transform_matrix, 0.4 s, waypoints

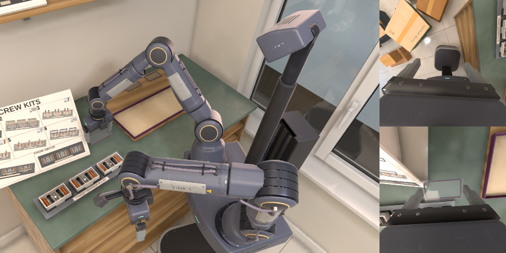R 457 -432 88, 4 -9 -100, -91 -42 0, 100. L 429 118 318, 0 0 -100, 0 -100 0, 110. Base. Camera 535 535 1135, -33 -62 -71, -93 34 13
right matrix: 0.414 -0.910 0.037 0.457 -0.905 -0.416 -0.090 -0.432 0.097 0.004 -0.995 0.088; gripper: 0.100
left matrix: 1.000 0.000 -0.002 0.429 0.000 -1.000 0.001 0.118 -0.002 -0.001 -1.000 0.318; gripper: 0.110
base: 0.000 0.000 0.000

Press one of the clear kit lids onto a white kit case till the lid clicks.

right matrix: 0.416 -0.909 0.041 0.554 -0.904 -0.418 -0.088 -0.319 0.098 -0.001 -0.995 0.088; gripper: 0.090
left matrix: 1.000 0.000 -0.001 0.430 0.000 -1.000 0.000 0.118 -0.001 0.000 -1.000 0.318
base: 0.000 0.000 0.001
